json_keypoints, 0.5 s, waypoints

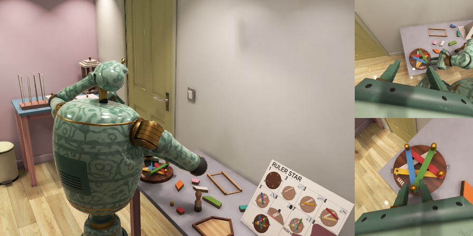R 376 -22 105, 52 28 -81, 47 -88 -1, 28. L 398 175 413, 45 -47 -76, -77 -64 -6, 70. Base. Camera -950 -943 970, 82 46 -34, 50 -87 2
{"right": {"points": [314.1, -55.9, 201.6, 365.2, -0.9, 105.0, 387.5, -43.3, 104.5]}, "left": {"points": [344.2, 231.0, 504.1, 363.6, 146.2, 410.0, 432.6, 203.7, 415.4]}, "base": [0.0, 0.0, 0.000]}

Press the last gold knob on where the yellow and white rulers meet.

{"right": {"points": [363.1, -214.3, 275.5, 414.3, -159.4, 178.8, 436.5, -201.8, 178.4]}, "left": {"points": [328.5, 73.6, 402.5, 336.3, 2.0, 302.5, 386.6, 26.1, 304.7]}}
